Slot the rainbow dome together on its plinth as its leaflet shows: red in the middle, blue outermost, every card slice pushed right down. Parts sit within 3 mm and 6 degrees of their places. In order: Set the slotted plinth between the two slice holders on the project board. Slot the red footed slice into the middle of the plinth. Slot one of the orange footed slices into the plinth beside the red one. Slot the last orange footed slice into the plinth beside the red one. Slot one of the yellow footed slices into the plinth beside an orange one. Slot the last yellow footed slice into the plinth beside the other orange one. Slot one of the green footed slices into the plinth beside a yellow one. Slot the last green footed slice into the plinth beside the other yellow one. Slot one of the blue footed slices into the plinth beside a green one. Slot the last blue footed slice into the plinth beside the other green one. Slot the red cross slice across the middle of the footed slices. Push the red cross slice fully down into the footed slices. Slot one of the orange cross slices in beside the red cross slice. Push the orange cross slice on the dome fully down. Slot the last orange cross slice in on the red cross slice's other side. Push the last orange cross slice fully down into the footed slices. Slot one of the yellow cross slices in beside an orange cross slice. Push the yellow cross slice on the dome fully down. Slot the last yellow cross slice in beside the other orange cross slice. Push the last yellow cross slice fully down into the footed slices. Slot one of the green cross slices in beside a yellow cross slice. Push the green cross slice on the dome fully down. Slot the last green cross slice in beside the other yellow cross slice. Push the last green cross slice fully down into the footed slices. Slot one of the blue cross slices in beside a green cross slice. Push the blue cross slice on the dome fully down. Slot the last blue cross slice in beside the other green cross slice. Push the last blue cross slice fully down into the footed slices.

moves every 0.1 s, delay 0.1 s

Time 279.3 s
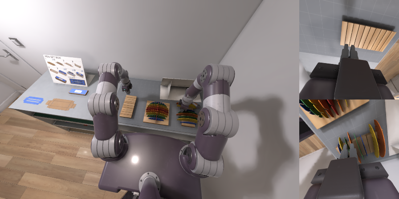C557 R567688344500600500534500594009e561567316 L450687388500600500485500401008e452581338

R539513494501489500500
R529511495501495499500
R517507497
R508504498500500499500
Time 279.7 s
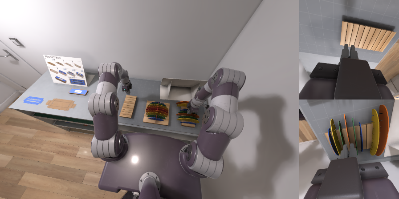C557 R582693342500600500516500599009e573571316 L450687388500600500485500401008e452581338

R503501499
hold
hold
hold
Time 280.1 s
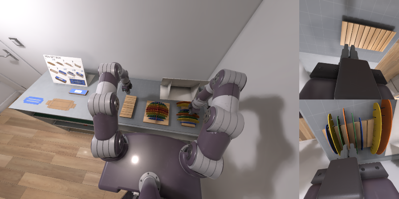C557 R585695341500600500516500599009e575573316 L450687388500600500485500401008e452581338

hold
hold
R499499499
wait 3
R499504500
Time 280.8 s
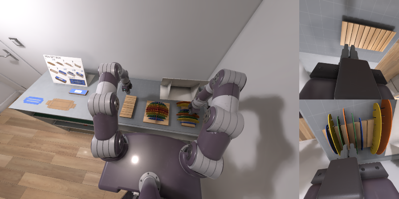C557 R585695341501600500516500599009e574573316 L450687388500600500485500401008e452581338

R499508501
R499508500
R499506499
hold
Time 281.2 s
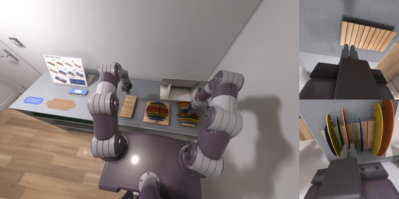C557 R585697342500600500516500599009e575575317 L450687388500600500485500401008e452581338

hold
hold
R500499499500499500491
hold
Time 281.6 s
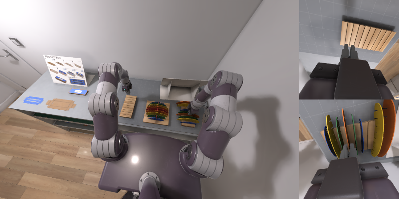C557 R584698342501600500516500599009e575576317 L450687388500600500485500401008e452581338

hold
hold
R500495499
R500487499
R497475499
